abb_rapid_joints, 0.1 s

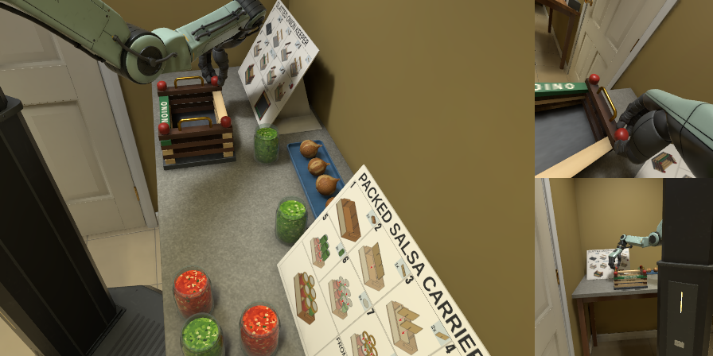R joints -75 34 61 37 -92 -84, 115 606 135, 0 1 -100, -95 32 1, 18, tips 18 37 148, 31 75 150, 7 74 149, -14 48 74. Torso joints 828. Base. Camera 674 -303 711, -28 68 -68, 91 40 2
MoveAbsJ [-74.8,34.4,61.2,37.3,-92.0,-84.0], vmax, fine, tool0;
g_MoveTo 18.2;
Set_thumb [18.3,37.5,148.3];
Set_index [30.7,75.3,149.9];
Set_middle [7.4,74.3,149.3];
Set_ring [-13.6,48.4,74.2];
Set_torso [828.2];
Set_base [0.0,0.0,0.0];

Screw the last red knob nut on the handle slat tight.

MoveAbsJ [-74.8,30.3,68.2,36.0,-88.1,-73.8], vmax, fine, tool0;
g_MoveTo 3.2;
Set_thumb [21.9,59.3,141.3];
Set_index [28.9,64.6,146.8];
Set_middle [7.1,64.8,145.4];
Set_ring [-13.6,49.4,71.2];
